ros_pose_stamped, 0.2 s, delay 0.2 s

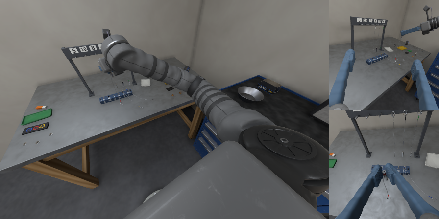R 662 -87 308, 85 10 -52, 12 -99 0, 6. L 513 317 323, 61 -79 -9, -79 -61 0, 124. Camera 87 -42 566, 58 -36 -73, -53 -85 0
right_pose: {position: {x: 0.6624, y: -0.0871, z: 0.3082}, orientation: {x: -0.871, y: -0.055, z: -0.487, w: 0.028}}
right_gripper: {position: 0.0063}
left_pose: {position: {x: 0.5127, y: 0.3171, z: 0.3226}, orientation: {x: 0.662, y: -0.325, z: 0.606, w: 0.297}}
left_gripper: {position: 0.1240}

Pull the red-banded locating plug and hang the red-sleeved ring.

right_pose: {position: {x: 0.7363, y: -0.0773, z: 0.3800}, orientation: {x: -0.839, y: -0.049, z: -0.540, w: 0.031}}
right_gripper: {position: 0.0000}
left_pose: {position: {x: 0.5127, y: 0.3172, z: 0.3226}, orientation: {x: 0.662, y: -0.325, z: 0.606, w: 0.298}}
